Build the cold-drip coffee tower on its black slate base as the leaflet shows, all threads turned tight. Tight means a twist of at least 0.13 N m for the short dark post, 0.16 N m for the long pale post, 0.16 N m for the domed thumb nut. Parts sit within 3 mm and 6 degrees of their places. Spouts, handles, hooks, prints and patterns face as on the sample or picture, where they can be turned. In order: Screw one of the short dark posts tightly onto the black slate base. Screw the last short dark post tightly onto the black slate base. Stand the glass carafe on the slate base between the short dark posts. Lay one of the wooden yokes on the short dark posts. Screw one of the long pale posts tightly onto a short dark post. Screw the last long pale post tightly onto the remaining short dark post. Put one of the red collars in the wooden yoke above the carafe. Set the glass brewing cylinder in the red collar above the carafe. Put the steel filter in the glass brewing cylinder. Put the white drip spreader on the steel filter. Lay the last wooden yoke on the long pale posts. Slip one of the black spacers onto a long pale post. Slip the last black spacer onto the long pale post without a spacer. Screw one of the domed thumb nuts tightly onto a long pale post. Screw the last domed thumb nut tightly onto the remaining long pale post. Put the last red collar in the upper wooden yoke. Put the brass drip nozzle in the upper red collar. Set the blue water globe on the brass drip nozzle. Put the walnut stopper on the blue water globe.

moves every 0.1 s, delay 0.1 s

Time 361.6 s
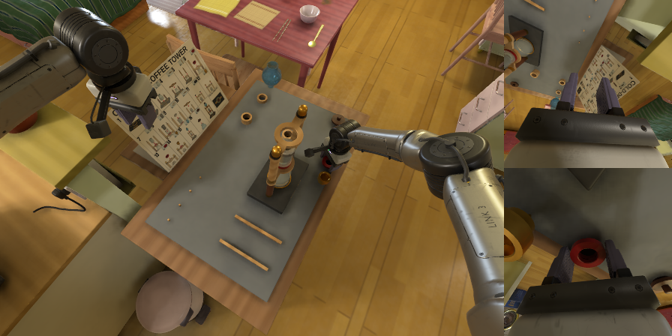C564 R571704357500600501463499593052e593602301 L440607332500600500403500526033e393564266 E485563

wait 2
R500494500
R500487500
R501476501
R500466501e515472503
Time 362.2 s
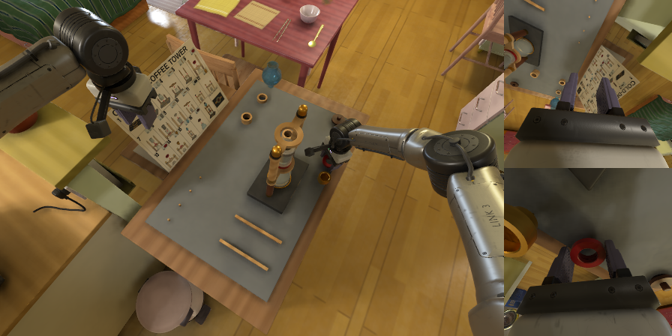C564 R571701357500600501463499593052e595600301 L440607332500600500403500526033e393564266 E485563

R500454501e519464502
R500445501e522461501
R500441500e523460498
R500439499e522463496
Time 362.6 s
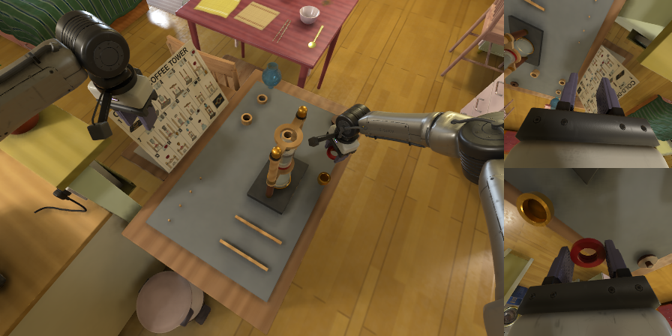C563 R569686357500600501462499592052e602589302 L438611330500600500403500524033e393567262 E485563

R500438500e521465493
R500439499e518465492
R497441496 L500500500
R493444491499499500500
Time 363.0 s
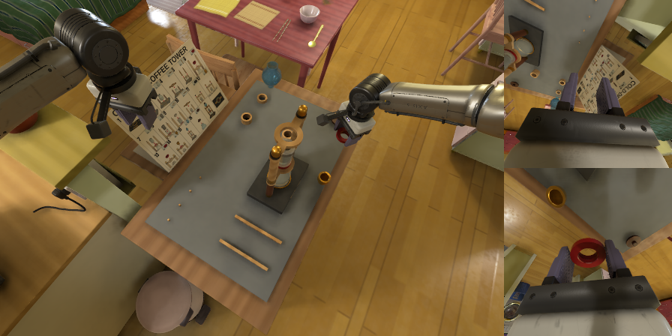C564 R571657357500600501463499593052e612570299 L440607332500600500403500526033e393564266 E485563

R485453479
R476462468500498500500
R467472460500498500500
R461479460499498500500
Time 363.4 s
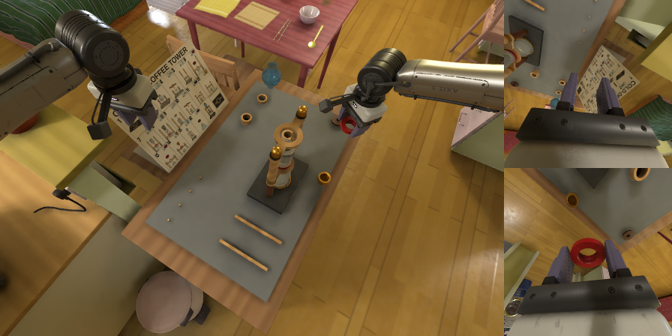C563 R563639349500600501460499592052e617562295 L438610330500600500403500524033e393567262 E485563

R453481469499497500500e483486510
R447481482499497501500e471485517
R443482496500497501500
R445485506500498500500
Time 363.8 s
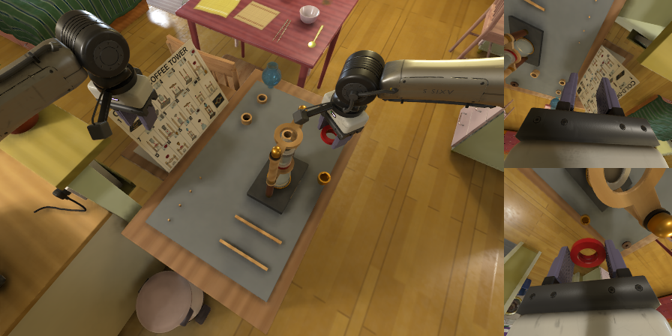C563 R544630335500600501457499590052e611556298 L438610330500600500403500524033e393567262 E485563

R453491509500498500500
R463498509
R477506505
R488509503
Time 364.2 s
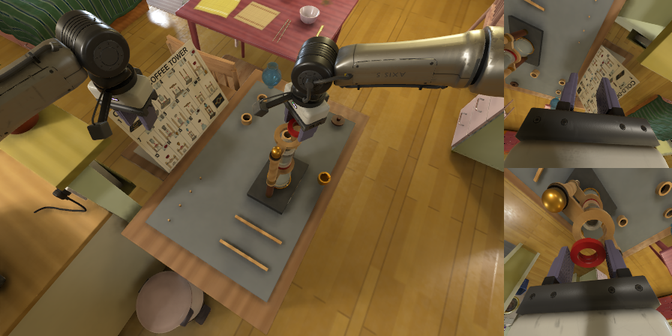C563 R524626338500600501454500589052e595555306 L438610330500600500403500524033e393567262 E485563

R497508501500499500500
hold
R500500500
hold
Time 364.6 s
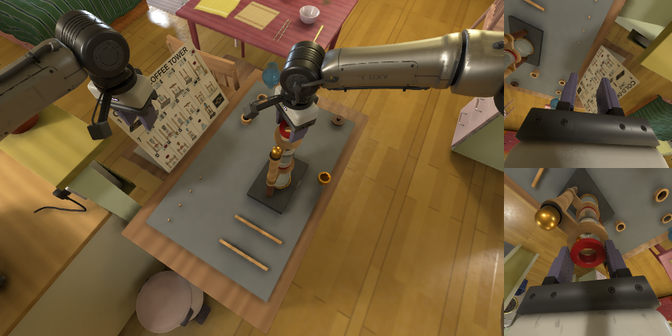C563 R521629339500600501453500588052e591556307 L438610330500600500403500524033e393567262 E485563

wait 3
R500504500
R500508500
R501510500
R501510500
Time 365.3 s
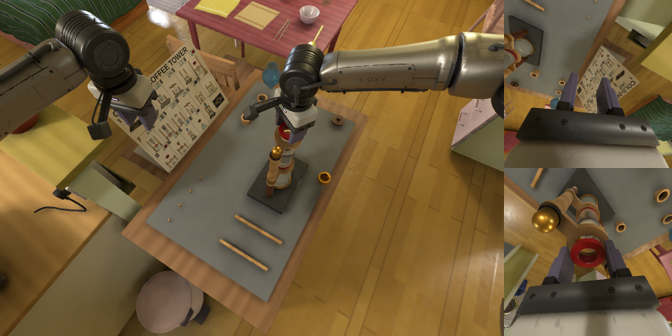C563 R521631339500600501453500588052e591557308 L438610330500600500403500524033e393567262 E485563

R500510500
R500508500
R500504500
hold
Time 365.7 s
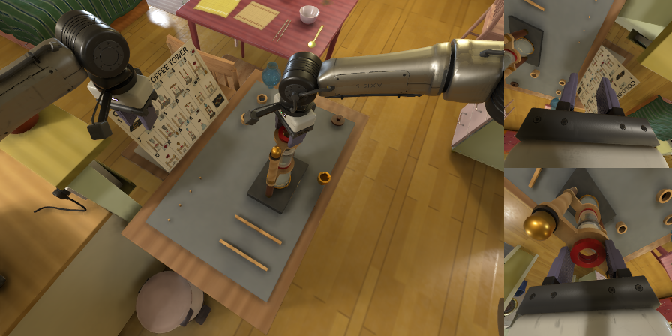C563 R521634339500600501453499588052e591559308 L438610330500600500403500524033e393567262 E485563

hold
hold
hold
R500501500
R501500500500500500510
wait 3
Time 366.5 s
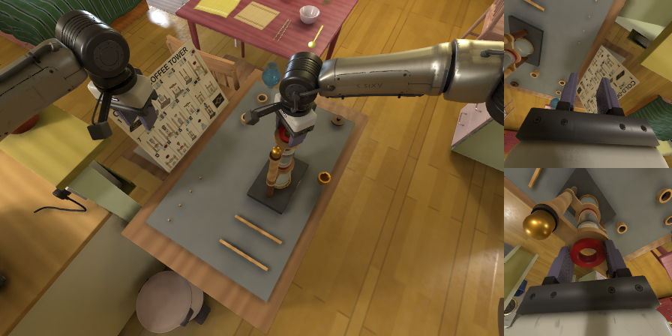C563 R521634339500600501453499588052e591559308 L438610330500600500403500524033e393567262 E485563

hold
hold
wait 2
R500494500500500500496
R501487500
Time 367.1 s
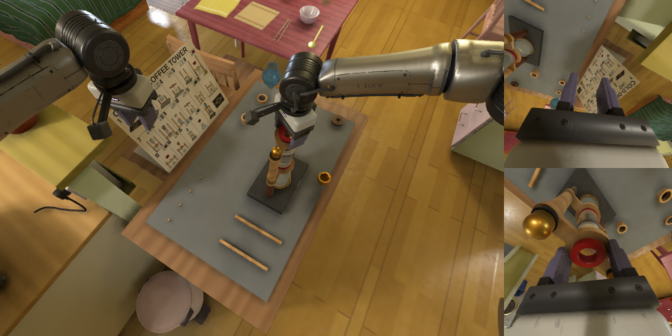C563 R521634339500600501453500588062e591559308 L438610330500600500403500524033e393567262 E485563

R507478500e508485495
R515476499500501500500
R531482498
R545495497
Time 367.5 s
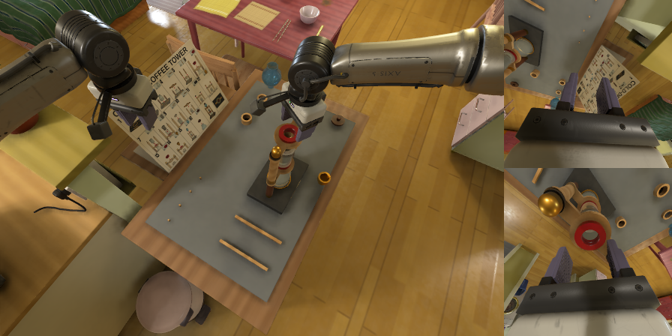C563 R525625338500600501454499589058e595554306 L438610330500600500403500524033e393567262 E485563

R556508497500501500500
R558518497
R553529497499501500500
R544539497499501500500e526517484
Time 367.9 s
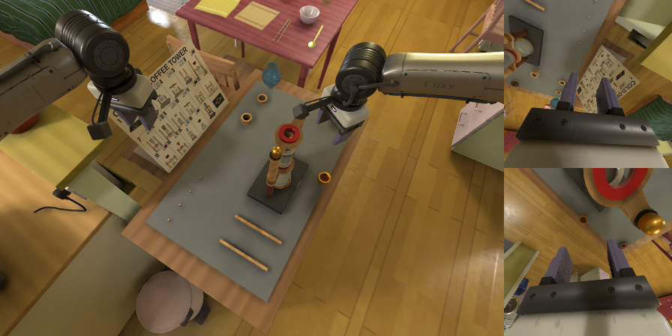C563 R549629337500600501455499589058e613557297 L438610330500600500403500524033e393567262 E485563

R528550498e511518494
R514557499e499522503
R504562500e489527510
R501564500e484529512 Le500499500
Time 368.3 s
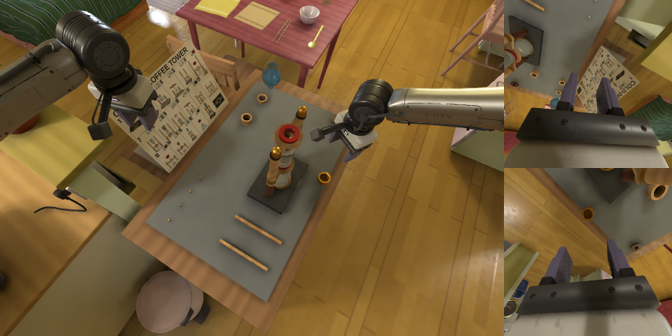C563 R559652337500600500456500590058e619566294 L438610330500600500403500524033e393567262 E485563

R499565500e482535511
R499561500e487540505
R499555500e487537503
R500547499e485529504
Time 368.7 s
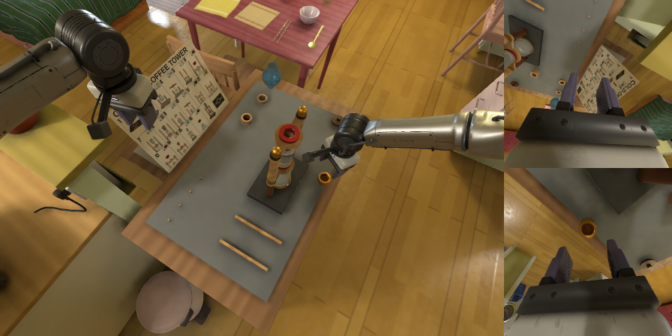C563 R559679337500600500456500590058e612580298 L438610330500600500403500524033e393566262 E485563

R499532501
R500520500
R501509500
hold
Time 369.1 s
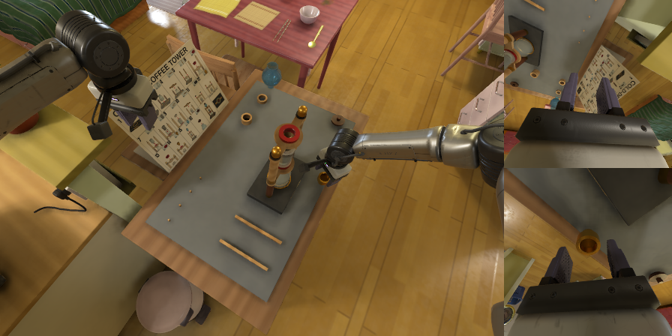C563 R560691337500600500456500590058e607589300 L438610330500600500403500524033e393566262 E485563

R499500501
hold
hold
hold
R500503500
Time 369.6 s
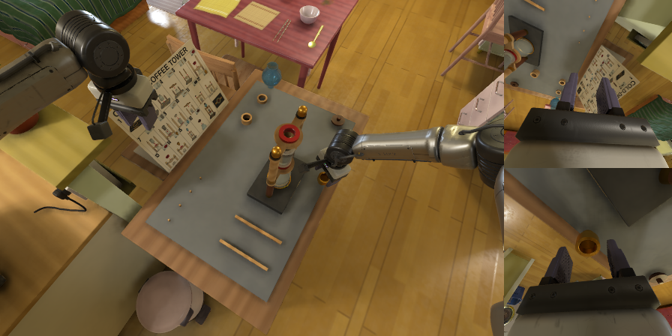C563 R559692337500600500456500590058e607590300 L438610330500600500403500524033e393566262 E485563

R500508500
R499513500
R499516500
R500514500
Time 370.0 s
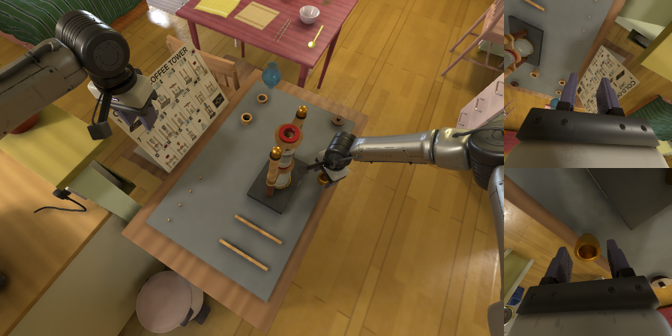C563 R559696337500600500456500590058e605592300 L438610330500600500403500524033e393566262 E485563

R500510500
R500504500
R500501500
R501500500500500500473
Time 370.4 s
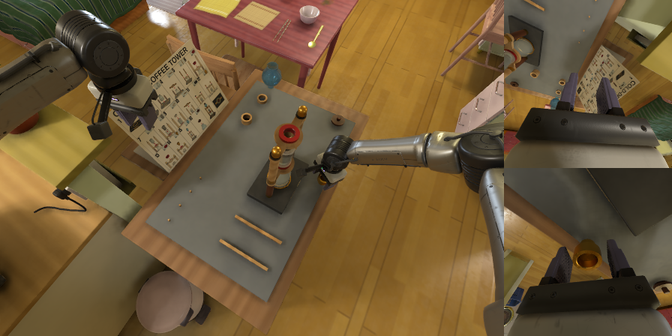C563 R559699337500600500456500590058e603595300 L438610330500600500403500524033e393566262 E485563

hold
hold
hold
hold
hold
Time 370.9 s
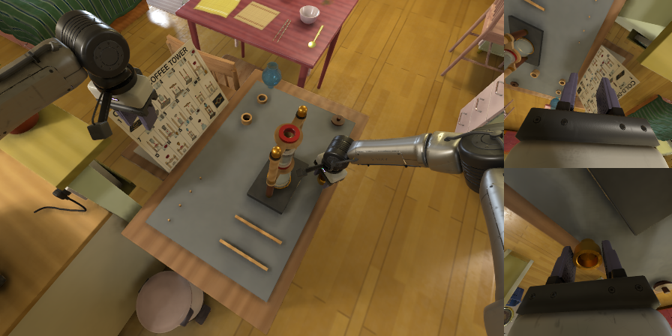C563 R559699337500600500456500590042e603595300 L438610330500600500403500524033e393566262 E485563

hold
hold
R500495500
R500488500
R500476501
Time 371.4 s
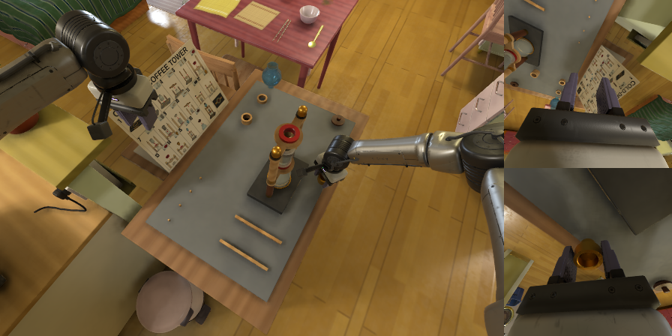C563 R559698337500600500456500590041e604595300 L438610330500600500403500524033e393566262 E485563

R500466500
R500455500e515472498
R500447500e516467497
R500441501
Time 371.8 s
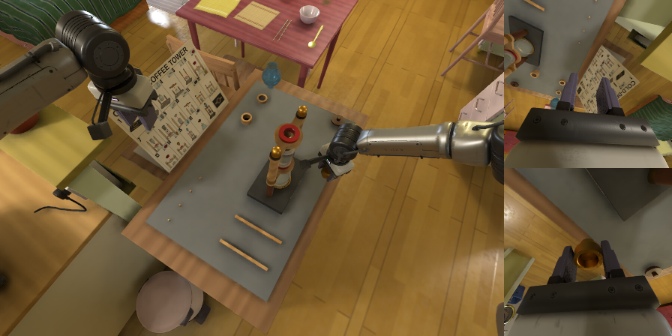C563 R559682337500600500456499590041e609586299 L438610330500600500403500524033e393566262 E485563

R500440500
R500439500
R500438501
R499439501e512472491 Le500501500
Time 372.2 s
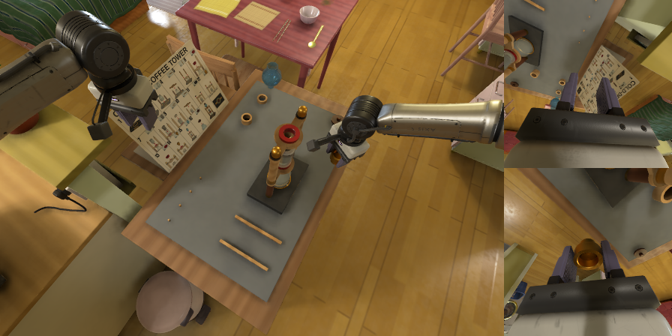C563 R559656337500600501456499590041e617573295 L438611330500600500403500524033e393566262 E485563

R496441500e508474493
R485445501e498478500
R473452502e488479507
R459460503500499500500
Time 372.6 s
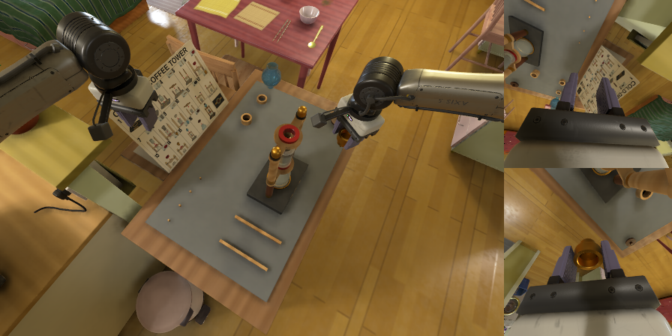C563 R555632337500600500456500590041e621563293 L438611330500600500403500524033e393567262 E485563

R451468504
R447476503500499500500
R448481503500498500500
R454489503
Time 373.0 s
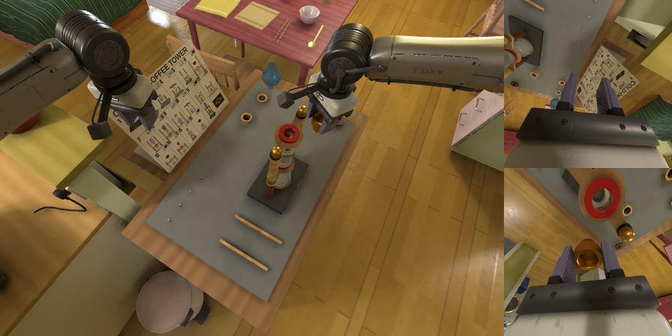C563 R534619338500600500454500589041e608556300 L438610330500600500403500524033e393567262 E485563

R464497502e469496513
R478505501e480499508
R490508501
R497507500
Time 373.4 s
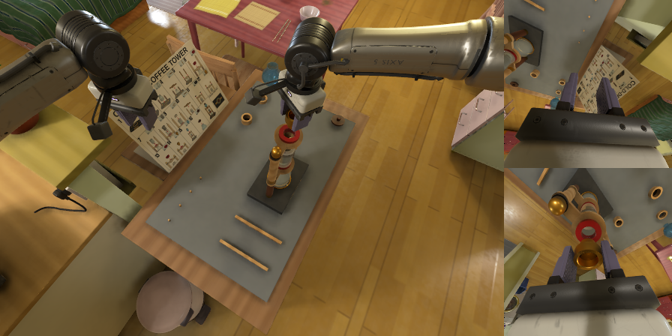C563 R521619339500600500453500588041e594554306 L438610330500600500403500524033e393567262 E485563

hold
hold
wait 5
R500503501
R500507501
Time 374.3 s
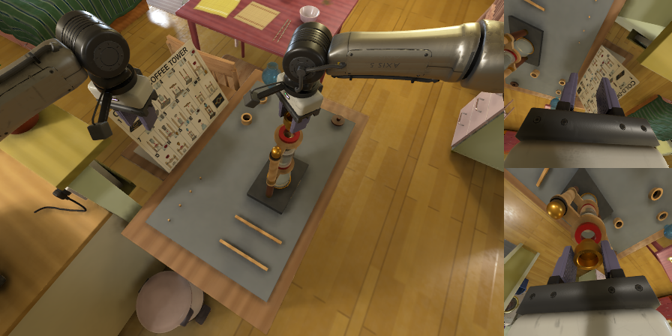C563 R521620339500600500453500588041e594555306 L438611330500600500403500524033e393567262 E485563

R500510500
R500511499501499501500
R500511500
R500511500
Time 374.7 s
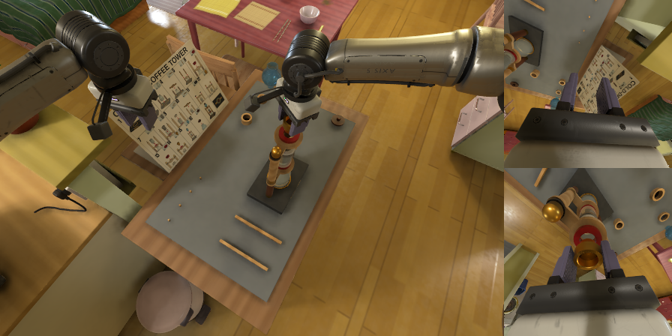C563 R521624339499600501453499588041e593557307 L438610330500600500403500524033e393567262 E485563

R500512500
R500514500
R500512500
R500509500
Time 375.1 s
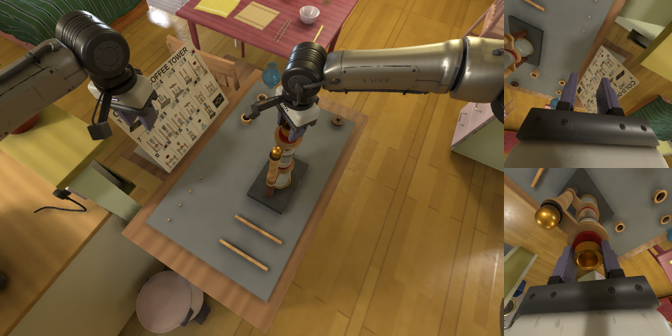C563 R521630339499600501453499588041e593560307 L438611330500600500403500524033e393567262 E485563

hold
hold
R500501500
hold
hold
R500501500500500500510
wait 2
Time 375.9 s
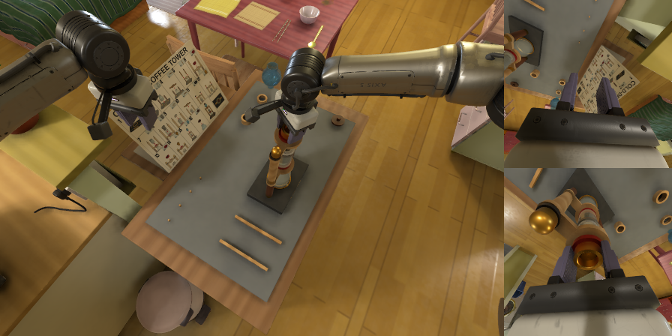C563 R521632339499600501453498588041e593561307 L438611330500600500403500524033e393567262 E485563

hold
hold
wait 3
R500495500
R500489500500500500513
